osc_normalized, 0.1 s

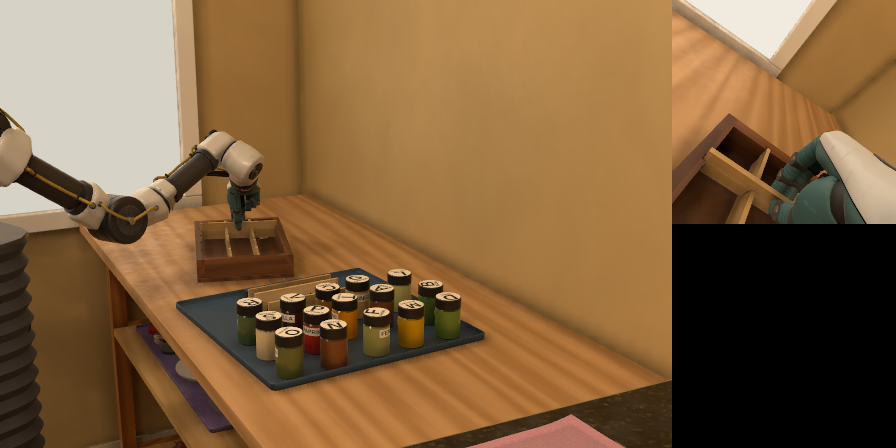R 687 -192 63, 14 14 -98, 69 70 19, 2, tips 14 37 125, 21 55 125, 4 54 125, -10 40 66, -21 39 60. Base. Camera -860 -1678 637, 76 59 -26, 61 -79 -1

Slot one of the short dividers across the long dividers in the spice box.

[0.001, 0.003, -0.019, 0.000, 0.000, 0.000, 0.99, 0.000, 0.000, 0.000, 0.003, -0.011, 0.000, -0.004, 0.021, 0.009, 0.000, 0.000, 0.000, 0.000, 0.000, 0.000, 0.000, 0.000, 0.000]
